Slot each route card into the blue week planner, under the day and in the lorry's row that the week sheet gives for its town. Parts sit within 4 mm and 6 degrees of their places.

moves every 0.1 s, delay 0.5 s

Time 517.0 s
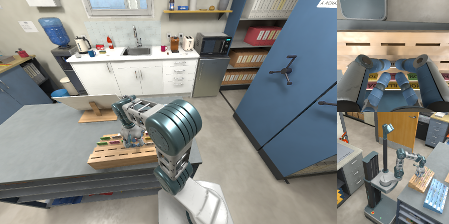C544 R455645337500600500421500561021t500480657i520500657m500520657r480500657e502550292

Rt500505500i496500500m500495500r504500500
R501497500t500501500i496500500m500497500r505500500
R501490500t500499500i498500500m500500499r501500500
R500479500t500504498i495500497m500493496r505500497
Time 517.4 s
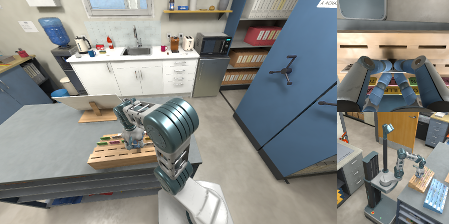C544 R455648337500600500421500561012t500485657i516500657m500516657r484500657e502550293

R500468500t500509496i490500494m500488493r511500494
R500466505t500511494i486500491m500484491r515500491
R500470513
R500478527500499500500i487500493
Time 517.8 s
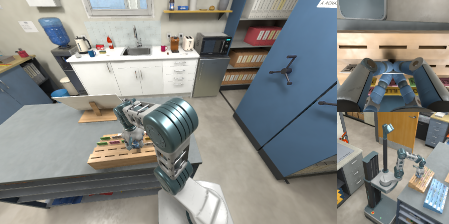C544 R455648337500600500421500561007t500487658i513500658m500513658r487500658e502550292

R501485542500497500500
R501490552500497500500
R501494556500497500500
R501496556500497500500
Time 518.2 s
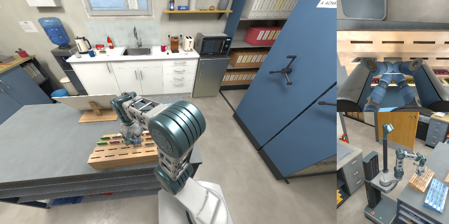C544 R455635338500600500421500561003t500489657i511500656m500511657r489500657e505550290

R501498556501496500500
R501500554501497500500
R501502550501497500500
R501505540
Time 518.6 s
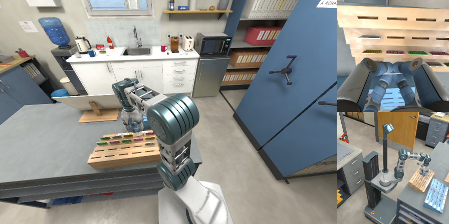C544 R455629356500600500419500558003t500489656i511500656m500511657r489500657e501551304

R500508526
R500507513
hold
hold
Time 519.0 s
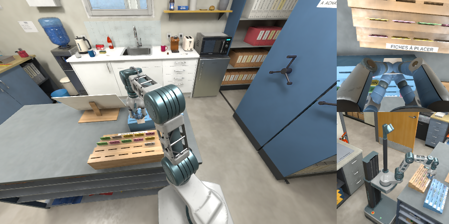C544 R456628379500600499416501554003t500489656i511500656m500511657r489500657e496557322

hold
hold
R499504500
R499507500
